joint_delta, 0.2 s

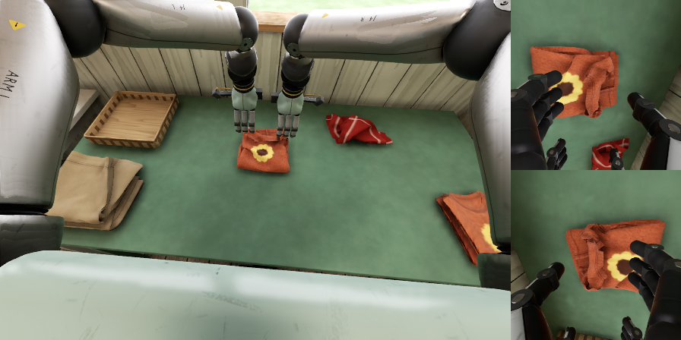R joints 107 10 -118 76 -65 11 -23, 650 -60 158, 19 0 -98, -98 -2 -19, 83, tips 0 -50 145, 23 50 147, 0 51 147, -23 50 147. L joints 108 12 -119 78 -64 12 -23, 653 77 166, 19 -1 -98, 98 0 19, 83, tips 0 51 145, 23 -50 147, 0 -50 147, -23 -50 147. Torso joints 740. Base. Head 5 57. Camera 127 6 653, 53 4 -84, 8 -100 0

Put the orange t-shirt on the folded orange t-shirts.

R495515508534496494519482t500511500i500490500m500490500r500490500 L496505503518491501510482t500489500i500510500m500510500r500510500 B500500500 E500499
